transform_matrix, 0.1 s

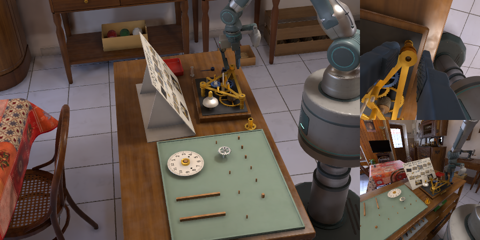R 423 -249 103, -10 -1 -99, -99 -9 10, 31. Base. Camera 555 1607 1242, 5 -79 -61, -100 -3 -5
matrix: 0.089 -0.991 -0.102 0.423 -0.996 -0.089 -0.006 -0.249 -0.003 0.102 -0.995 0.103; gripper: 0.031
base: 0.000 0.000 0.000

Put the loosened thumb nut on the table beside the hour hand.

matrix: -0.387 -0.917 -0.093 0.424 -0.922 0.385 0.043 -0.242 -0.003 0.103 -0.995 0.103
